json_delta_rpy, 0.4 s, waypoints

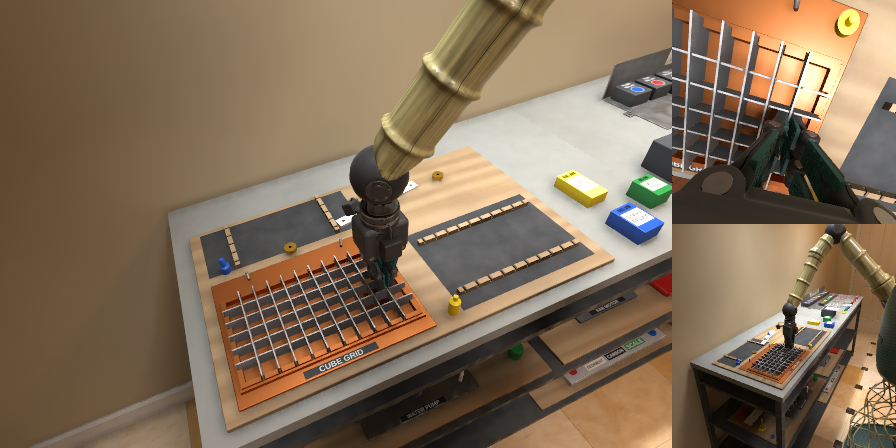R 662 -138 909, 0 1 -100, -37 -93 -1, 4. Base. Camera 340 217 1490, 57 -47 -68, -69 -71 -9

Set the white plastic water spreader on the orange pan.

{"arm": {"position": {"x": 0.0, "y": 0.0, "z": 2.0}, "rotation": {"roll": 0.0, "pitch": 0.0, "yaw": -0.1}, "grip": 0.12}, "base": {"forward": 0.5, "left": 0.0, "turn_left": 0.1}}
